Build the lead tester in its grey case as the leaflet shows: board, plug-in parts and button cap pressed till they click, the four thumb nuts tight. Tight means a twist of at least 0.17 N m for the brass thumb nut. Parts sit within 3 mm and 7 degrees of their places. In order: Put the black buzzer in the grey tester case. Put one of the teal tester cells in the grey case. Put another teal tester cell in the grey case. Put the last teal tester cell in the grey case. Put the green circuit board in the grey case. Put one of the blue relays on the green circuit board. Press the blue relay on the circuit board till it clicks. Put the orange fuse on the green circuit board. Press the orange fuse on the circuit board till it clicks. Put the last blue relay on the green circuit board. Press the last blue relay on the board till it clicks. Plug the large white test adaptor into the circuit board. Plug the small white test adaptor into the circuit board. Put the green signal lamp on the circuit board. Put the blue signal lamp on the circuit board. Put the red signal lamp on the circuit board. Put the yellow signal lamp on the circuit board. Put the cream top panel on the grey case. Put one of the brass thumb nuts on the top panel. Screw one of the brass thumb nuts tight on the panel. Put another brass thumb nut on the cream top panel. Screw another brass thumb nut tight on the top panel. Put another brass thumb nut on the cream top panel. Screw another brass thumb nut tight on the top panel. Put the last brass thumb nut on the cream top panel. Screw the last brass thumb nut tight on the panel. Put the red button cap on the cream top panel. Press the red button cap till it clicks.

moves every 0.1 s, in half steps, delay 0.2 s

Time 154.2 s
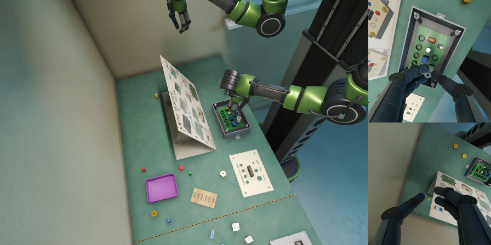C559 R482648463500600500569500427018t500482646i512517646m488517646e571629438 L544712392496600497584505554004t500511645i512490647m488490647e600630339

hold
hold
L503502499
hold
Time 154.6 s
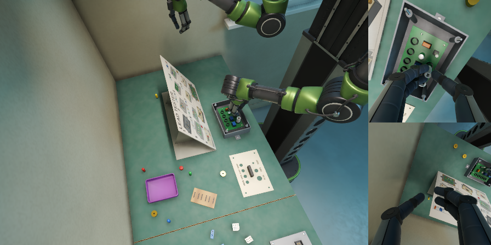C559 R482648463500600500569500427018t500482646i512517646m488517646e570629438 L544717394497600499582503558004t500511645i512490647m488490647e599630340

hold
hold
Lt500496499m500504498
hold
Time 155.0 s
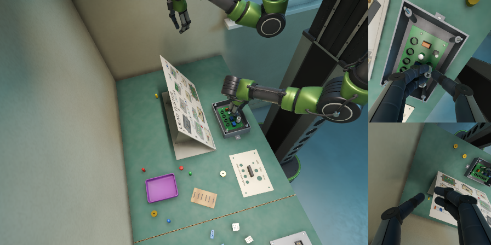C559 R482648463500600500568500427018t500482646i512517646m488517646e570629438 L544718394497600499582503558004t500511645i512490647m488490647e599630340

hold
hold
hold
R504498498
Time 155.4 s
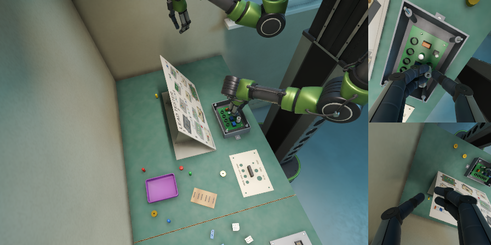C559 R482648463500600500568500427018t500482646i512517646m488517646e570629438 L544718394497600499582503558004t500511646i512491647m488490646e599630340

hold
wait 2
L499500502502498497500
L498502503505498496500
L498502503505498496500
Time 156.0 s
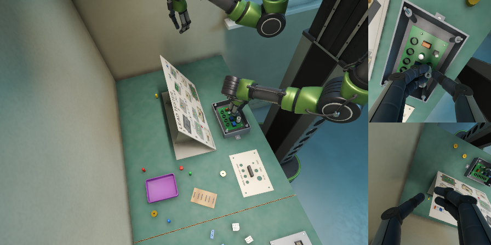C559 R482648463500600500568500427018t500482646i512517646m488517646e571629438 L544718394497600499582503558004t500511646i512491647m488490646e599630340

hold
hold
hold
hold
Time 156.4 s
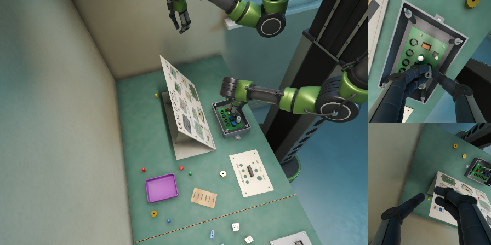C559 R482648463500600500569500427018t500482646i512517646m488517646e571629438 L544718394499600501581500559004t500511646i512491647m488490646e598630340

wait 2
L502502501
L502506501500498500500
L503508499
L503508499
hold
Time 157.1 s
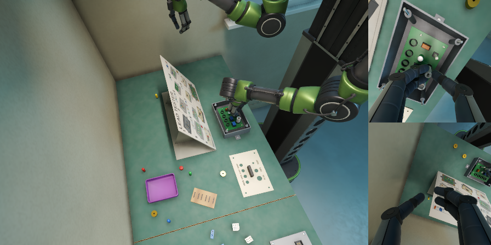C559 R482648463500600500568500427018t500482646i512517646m488517646e571629438 L544719394499600501581500559004t500511646i512491647m488490646e597630341

hold
hold
hold
L501502498t500492496i500505498m500505498
Lt500487494i500509497m500508497
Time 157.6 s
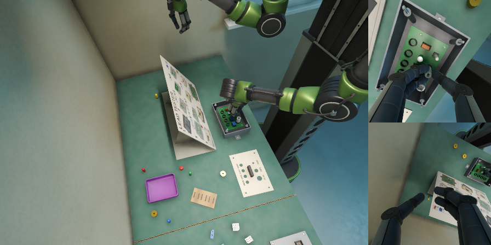C559 R482648463500600500569500427018t500482646i512517646m488517646e571629438 L544720394499600501580500559004t500511646i512491647m488490646e597630341

L503506499i500510496m500509496
L503508499
L503510499m500510496
L503512499
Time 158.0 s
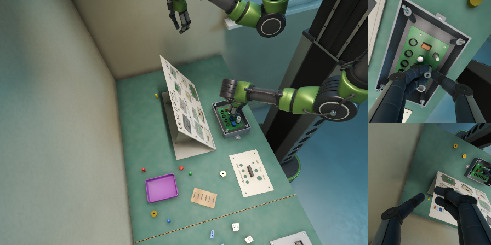C559 R482648463500600500568500427018t500482646i512517646m488517646e571629438 L544720394499600501580500559002t500510645i512491647m488491646e597630341

L503516499
L501518498
L501516498
hold
